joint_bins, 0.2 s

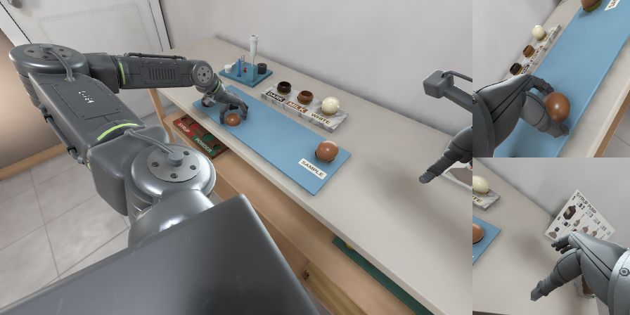R joints 138 5 -113 100 -83 67 -88, 467 74 206, 0 0 -100, 100 0 0, 81, tips 13 -10 103, 18 89 104, 3 90 105, -11 90 102, -24 88 86. L joints 70 118 -87 109 109 -38 -25, 328 544 21, 1 0 -100, -99 12 0, 70, tips 12 2 104, 20 -80 106, 5 -81 105, -9 -34 55, -18 -33 50. Torso joints 579. Base. Camera 88 70 445, 30 56 -77, 88 -47 0

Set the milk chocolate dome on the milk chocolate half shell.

128 128 128 128 128 128 128 255 128 128 128 128 128 128 128 128 128 128 128 128 128 128 128 128 128 128 128 128 128 128 167 128 123 128 128 135 128 128 135 128 128 128 128 128 128 128 128 128 128 128
